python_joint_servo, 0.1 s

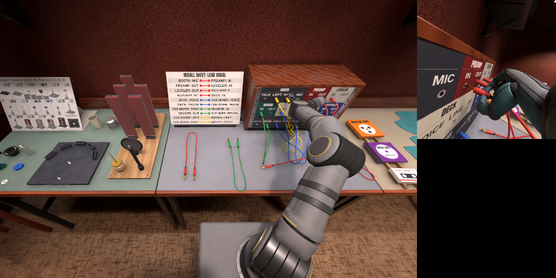R joints 41 53 32 68 62 -45 -42, 663 -350 222, 60 -35 -72, 8 -86 50, 3, tips 16 28 90, 15 47 91, 6 38 53. Torso joints 560. Base. Head 0 49. Camera 18 158 709, 66 0 -75, 0 -100 0
arm.servo_j([0.720, 0.924, 0.555, 1.186, 1.081, -0.789, -0.727])
arm.gripper.move(0.003)
arm.move_thumb(0.016, 0.028, 0.090)
arm.move_index(0.015, 0.047, 0.091)
arm.move_middle(0.006, 0.038, 0.053)
torso.move(0.560)
base.move(0.000, 0.000, 0.000)
head.move(-0.001, 0.851)

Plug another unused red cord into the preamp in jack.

arm.servo_j([0.718, 0.927, 0.555, 1.178, 1.084, -0.788, -0.734])
arm.gripper.move(0.000)
arm.move_thumb(0.015, 0.037, 0.085)
arm.move_index(0.017, 0.037, 0.085)
